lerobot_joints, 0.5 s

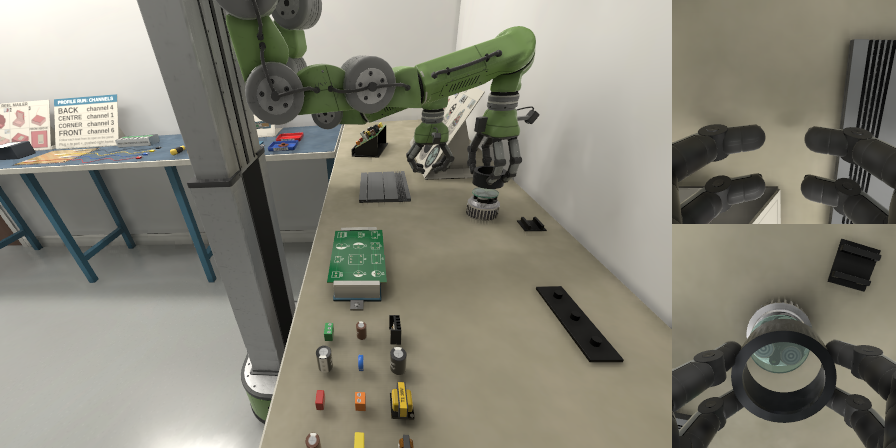R joints -16 6 71 24 135 127 -134, 557 -58 117, -1 0 -100, 26 -97 0, 57, tips 19 -36 146, 18 36 146, -18 35 146, -18 -35 146. L joints -14 -20 57 73 55 -141 67, 445 109 60, 0 0 -100, -100 2 0, 24, tips 18 20 130, 18 -20 131, -18 -20 131, -18 20 131. Torso joints 779. Base. Camera 273 -784 413, -12 85 -51, 99 9 -8
{"right_j1.pos": -16.4, "right_j2.pos": 5.8, "right_j3.pos": 71.2, "right_j4.pos": 24.4, "right_j5.pos": 134.8, "right_j6.pos": 127.1, "right_j7.pos": -133.9, "right_grip.pos": 45, "right_thumb_x.pos": 19.3, "right_thumb_y.pos": -36.2, "right_thumb_z.pos": 146.1, "right_index_x.pos": 18.4, "right_index_y.pos": 36.5, "right_index_z.pos": 146.0, "right_middle_x.pos": -18.4, "right_middle_y.pos": 34.7, "right_middle_z.pos": 146.0, "right_ring_x.pos": -18.4, "right_ring_y.pos": -34.7, "right_ring_z.pos": 146.1, "left_j1.pos": -13.8, "left_j2.pos": -19.8, "left_j3.pos": 56.7, "left_j4.pos": 72.7, "left_j5.pos": 54.8, "left_j6.pos": -141.1, "left_j7.pos": 67.2, "left_grip.pos": 19, "left_thumb_x.pos": 18.4, "left_thumb_y.pos": 20.1, "left_thumb_z.pos": 130.4, "left_index_x.pos": 18.4, "left_index_y.pos": -19.8, "left_index_z.pos": 131.1, "left_middle_x.pos": -18.4, "left_middle_y.pos": -20.1, "left_middle_z.pos": 130.6, "left_ring_x.pos": -18.4, "left_ring_y.pos": 19.7, "left_ring_z.pos": 130.6, "t1.pos": 778.7, "forward.pos": 0.0, "left.pos": 0.0, "turn_left.pos": 0.0}

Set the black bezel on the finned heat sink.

{"right_j1.pos": -16.9, "right_j2.pos": 7.1, "right_j3.pos": 70.6, "right_j4.pos": 23.6, "right_j5.pos": 135.4, "right_j6.pos": 126.3, "right_j7.pos": -136.8, "right_grip.pos": 33, "right_thumb_x.pos": 18.7, "right_thumb_y.pos": -11.4, "right_thumb_z.pos": 139.6, "right_index_x.pos": 19.4, "right_index_y.pos": 0.5, "right_index_z.pos": 135.0, "right_middle_x.pos": -17.4, "right_middle_y.pos": 2.7, "right_middle_z.pos": 136.0, "right_ring_x.pos": -17.4, "right_ring_y.pos": -2.7, "right_ring_z.pos": 136.1, "left_j1.pos": -13.7, "left_j2.pos": -19.8, "left_j3.pos": 56.7, "left_j4.pos": 72.7, "left_j5.pos": 54.8, "left_j6.pos": -141.1, "left_j7.pos": 67.2, "left_grip.pos": 19, "left_thumb_x.pos": 18.4, "left_thumb_y.pos": 20.8, "left_thumb_z.pos": 130.2, "left_index_x.pos": 18.4, "left_index_y.pos": -20.5, "left_index_z.pos": 131.1, "left_middle_x.pos": -18.4, "left_middle_y.pos": -20.2, "left_middle_z.pos": 130.5, "left_ring_x.pos": -18.4, "left_ring_y.pos": 19.8, "left_ring_z.pos": 130.5, "t1.pos": 778.7, "forward.pos": -0.1, "left.pos": 0.0, "turn_left.pos": 0.0}
